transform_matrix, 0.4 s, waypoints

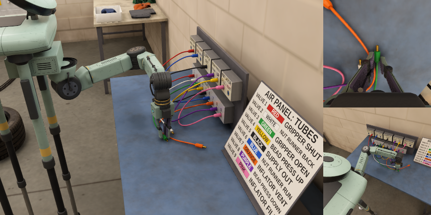R 619 -250 23, 0 0 -100, -97 -23 0, 14. Base. Camera 431 -1401 800, 14 86 -49, 98 -18 -4
matrix: 0.229 -0.973 0.000 0.619 -0.973 -0.229 0.001 -0.250 -0.001 0.000 -1.000 0.023; gripper: 0.014
base: 0.000 0.000 0.000

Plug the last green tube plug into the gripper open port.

matrix: 0.229 -0.973 -0.003 0.611 -0.973 -0.229 0.000 -0.248 0.000 0.003 -1.000 0.055; gripper: 0.000
